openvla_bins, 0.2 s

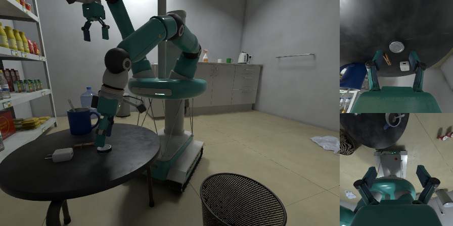R -312 -309 659, -1 97 25, -91 -12 41, 96. L -205 77 480, -27 94 21, 12 25 -96, 66. Camera 709, 1 -97 -25

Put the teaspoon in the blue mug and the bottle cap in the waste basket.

128 128 128 128 128 128 255 128 130 128 129 128 127 176
